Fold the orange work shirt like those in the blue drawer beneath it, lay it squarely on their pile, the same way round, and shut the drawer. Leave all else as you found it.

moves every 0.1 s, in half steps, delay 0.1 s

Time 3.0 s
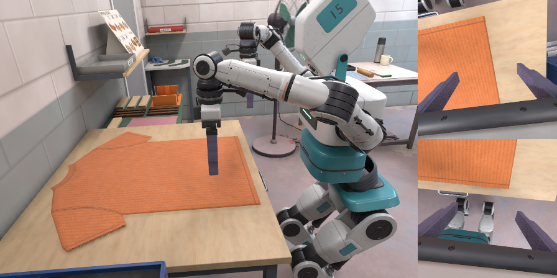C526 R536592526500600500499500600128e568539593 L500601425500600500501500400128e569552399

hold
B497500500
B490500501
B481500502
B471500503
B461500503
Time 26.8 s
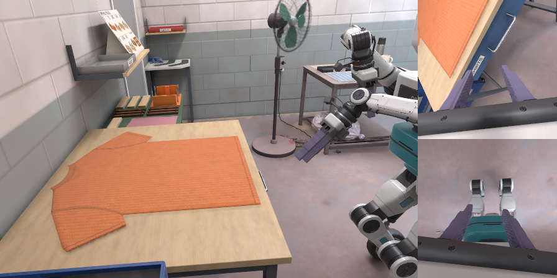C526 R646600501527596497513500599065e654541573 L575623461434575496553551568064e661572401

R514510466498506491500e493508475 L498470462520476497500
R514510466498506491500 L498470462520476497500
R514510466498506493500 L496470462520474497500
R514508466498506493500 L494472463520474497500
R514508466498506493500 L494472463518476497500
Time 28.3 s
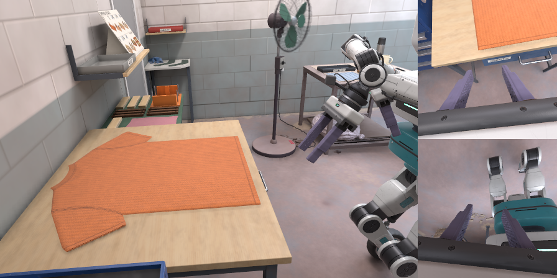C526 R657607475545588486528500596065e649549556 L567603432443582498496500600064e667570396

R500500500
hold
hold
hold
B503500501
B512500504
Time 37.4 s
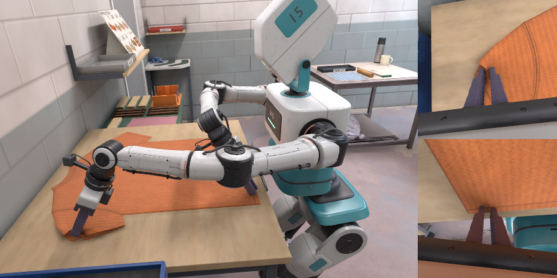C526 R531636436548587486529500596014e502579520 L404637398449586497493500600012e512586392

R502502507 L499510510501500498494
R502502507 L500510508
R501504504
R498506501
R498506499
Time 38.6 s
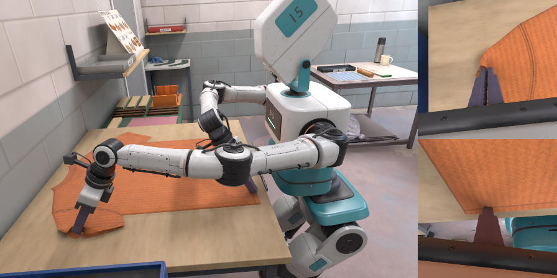C526 R532637437548587485529500596000e502580522 L404637400450586497493500600003e512586393

R494486492502498499540
R490490485500498500540
R489494480500500500540
R487498482500502500540
R493502488500500500521
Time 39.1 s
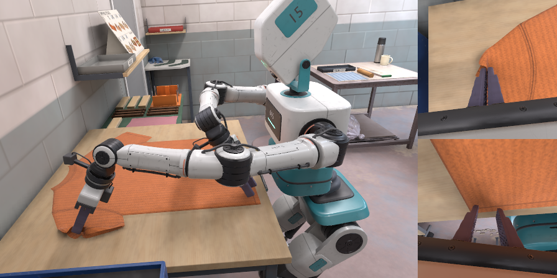C526 R529635434548587487528499596050e503579518 L404637400450586497493500600003e512586393

R497504497
R498506499
R498510499
R500510500
R500508500
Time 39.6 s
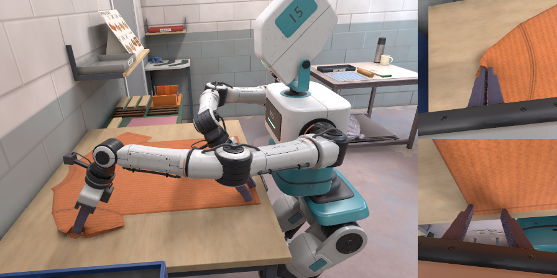C526 R529636433548587487528499596061e504580517 L404637400450586497493500600003e512586393

R500506500
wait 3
R498502499
R498504499
R498506499
R498506499
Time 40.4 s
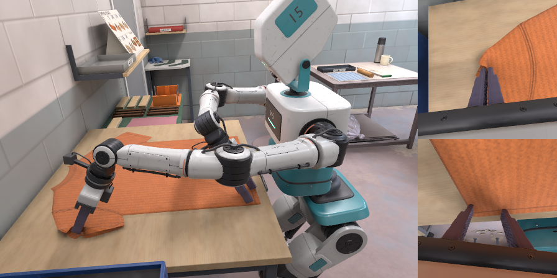C526 R529637433548587486528500596061e503581517 L404637400450586497493500600003e512586393

hold
R500508500
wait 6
R499506502500500500493
hold
R501508504502500501490
R502508507
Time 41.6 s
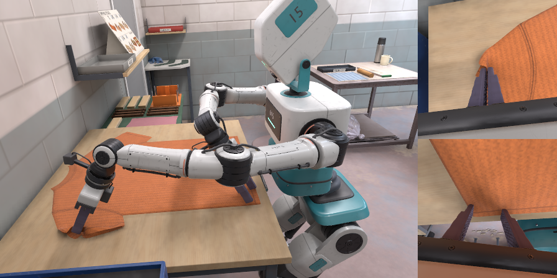C526 R529637433548587486528500596055e503581517 L404637400450586497493500600003e512586393

R500508508500500500490
R500508508
R502508507502500501493
R502508507
R502510507502500501495
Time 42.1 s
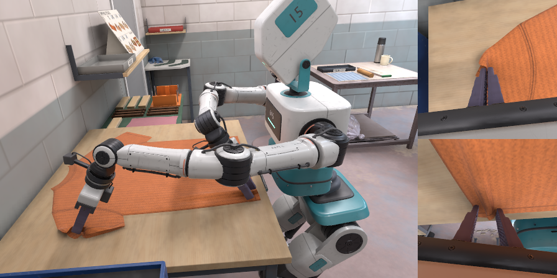C526 R529637435548587486528500596039e502580519 L404637400450586497493500600003e512586393

R502508509
R502508507500498500495
R502510507
R502510507502500499495
R502510509
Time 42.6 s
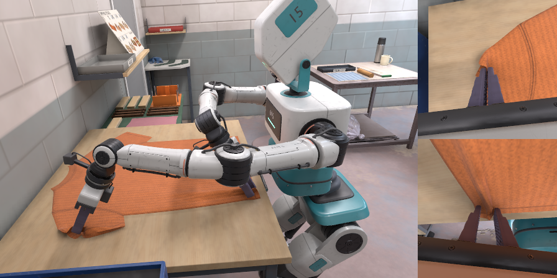C526 R530637436548586486528500596024e502580521 L404637400450586497493500600003e512586393

R502510507502500501493
R504510509
R504508509502498501494
R504508509
R504508509500500500494
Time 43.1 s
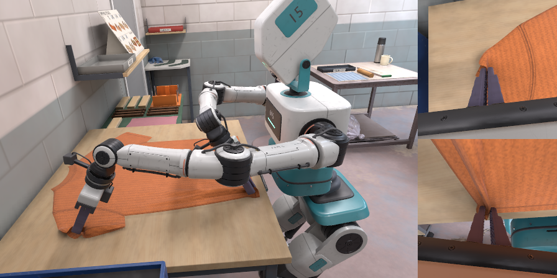C526 R530637438548587486528500596012e501580522 L404637400450586497493500600003e512586393

R503508511500500500494
R502510509
hold
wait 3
R503502505501498502500 L500492506500502500500
R502496507499496504500 L499476512498504501500
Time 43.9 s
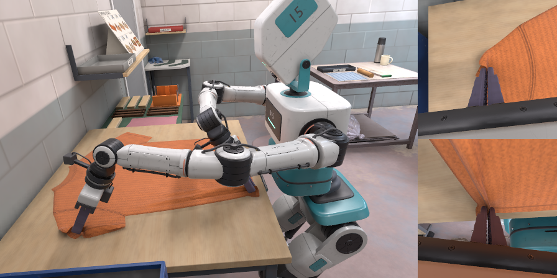C526 R531637439548587485528501596004e501580524 L404637400450586497494500600003e512586393

R502488507495496505500 L499458518496504505500
R500482506492494506500 L499448525498504508500
R500482508491494508500 L498448529498504508500
R499484510490494507500 L496452534498504508500
R501484511490494505500 L496456543498504508500
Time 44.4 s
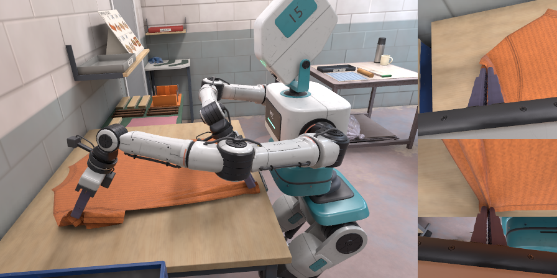C526 R531634441543588483524507597004e500577528 L403626406446584497497502600003e513581393

R501484511490494505500 L497460545498504506500
R501486513490496505500 L497462547498504506500
R498488514490496505500 L496466549498504508500
R498490514492494506500 L496470551498506508500
R501490513492494506500 L495474553498506508500
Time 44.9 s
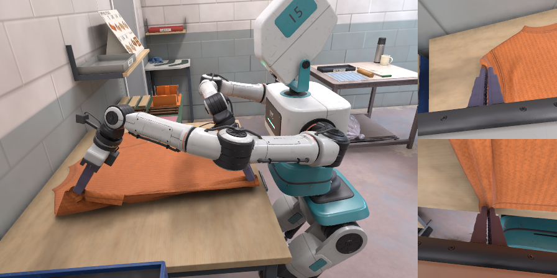C526 R531630445539589475518519597004e499575537 L402614420439579497501504600003e512575397

R500492515490496505500 L497478555498504506500
R499494516490496505500 L496484557498504506500
R499496516491496504500 L496488557498504508500
R500496515491496504500 L496490557498504508500
R500496515490496505500 L497494560498504506500
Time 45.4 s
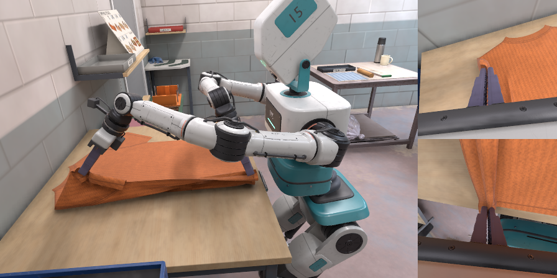C526 R530628448535588469513528595004e498575544 L401610434435576498505506600003e511574401

R499498516490496505500 L497496560498504506500
R499500516491496504500 L496500559500504508500
R499500516491496504500 L496504559500504508500
R499502516491496504500 L498510558498504506500
R500502515491496504500 L498514558498506506500
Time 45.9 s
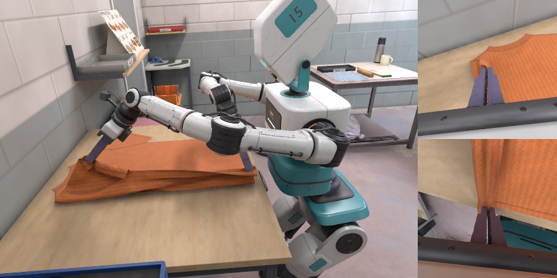C526 R530627453532586461507538592004e498578554 L400609452429571500508508599003e508573410

R500504515490496505500 L496518557498506506500
R500504515490496505500e504502537 L495520553498504506500
R500506515489496503500e505506535 L497524553499504504500
R500508515489496503500e503518534 L498528551499504502500
R498510514489498503500 L496534549498504501500
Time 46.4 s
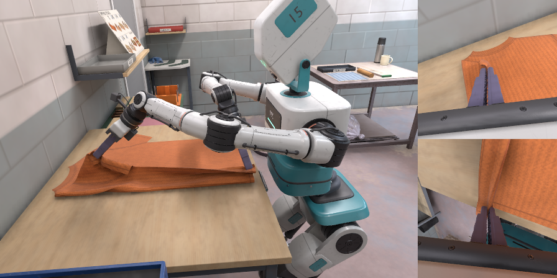C526 R530628457530584454503547588004e499579562 L400614466427568502512510599003e507576417

R499510512489498503500 L497536547497504503500
R501512513489496503500 L499540541497504503500
R499512510488496505500 L498542537498506501500
R500514508488496505500 L496546534
R500514508489496503500 L498550529498504501500
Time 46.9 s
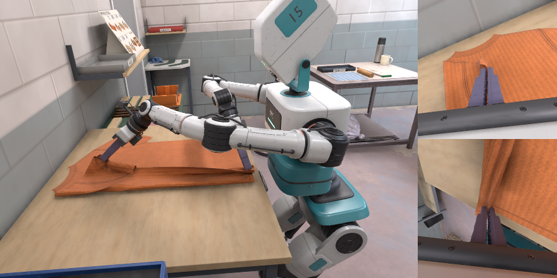C526 R530631460529579446498557582004e500586571 L399625478426567503516513598003e505581426

R500512506491498502500 L500542523498504501500
R501508504493498502500 L499528512
L500514506500502500500
R502502501
hold
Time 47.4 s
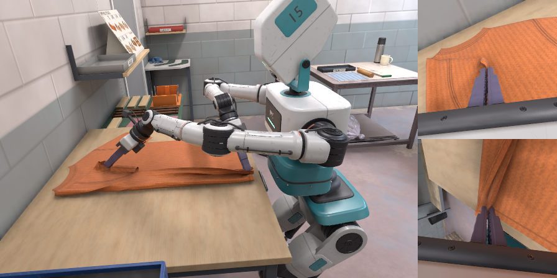C526 R530634462528575441495563577004e501590576 L399634484425566504518514597003e504586430

hold
hold
hold
R499498498 L499496489
R500496494 L500492479
R500496492 L501496475
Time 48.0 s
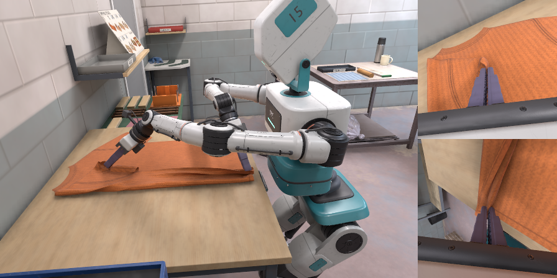C526 R530634462528575441495563578004e501590576 L399633482425567504518514597003e504586429

R500496494500500500521 L503502476500500500526
R501494496 L502502486
R501494498 L499500496500500500536
R499494504 L499498502
R499494510 L498498506
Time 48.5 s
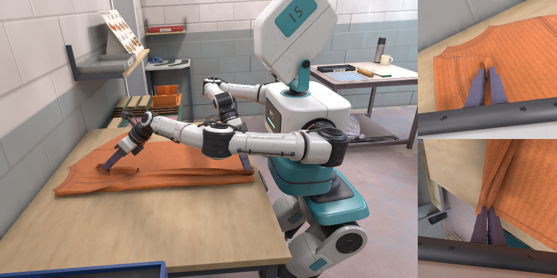C526 R530632460528576441495563578004e501589574 L399633478425566504518514597022e504585424

R499496518 L498496514
R498496529 L499496525
R499492541 L498494535
R498488549 L501486542
R497480553 L508474544
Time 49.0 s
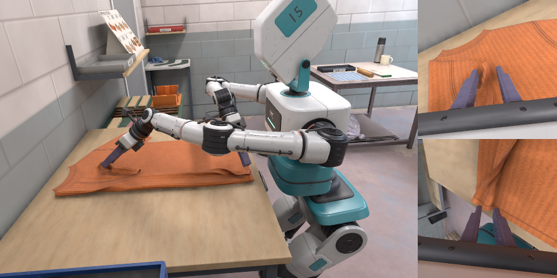C526 R529630470528575441495563577025e505590584 L399631486426567505519514597039e504585432

R497472553 L518462540
R497460553e534486549 L530448527
R495450553e535480545 L539436517e507454490
R487446546 L543432504e509448476
R480448534 L543438496
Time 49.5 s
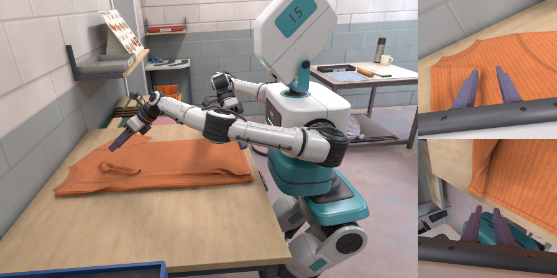C526 R528620483528575440495563577025e513588595 L406618492425566504518514597039e506578434

R487468517 L525464493
hold
hold
hold
L502500501
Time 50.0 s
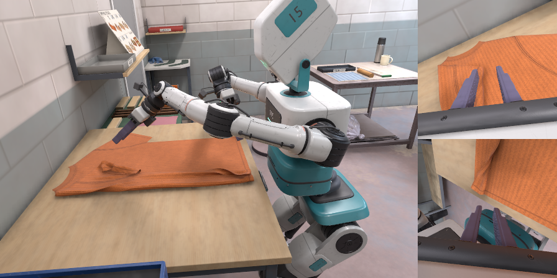C526 R526614487528575441495563577025e515586598 L411612492425566504518514597039e507572429

hold
R495500505501504498535 L498504487502500501468
R488500513502510499500 L493512465504502499500
R481500522505516497500 L489522443505504497500
R477498529507522498500 L486528427507506498500
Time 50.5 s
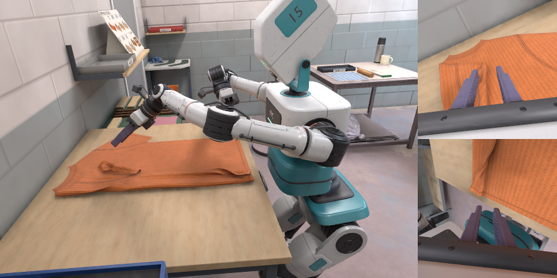C526 R524614489526576440500562578025e516586599 L410613486426567506519512597038e507572425

R472498533509526496500 L487534423509508498500
R471498535509528496500 L487534430511508497500
R471498535507528496500 L489536443511506497500
R471498535507528496500 L489536459509506498500
R471498537509526496500 L489538472507506498500
